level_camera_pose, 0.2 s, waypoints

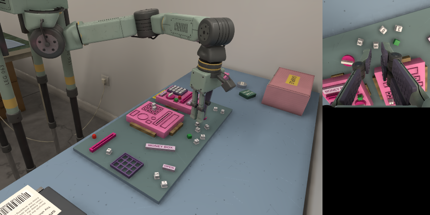R 144 373 588, 0 100 0, -76 0 -65, 17. Base. Camera 451, 3 52 85, 100 -6 0
R536593397500600500424500435017 B500500500

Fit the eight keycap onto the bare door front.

R543593405500600500433500426017
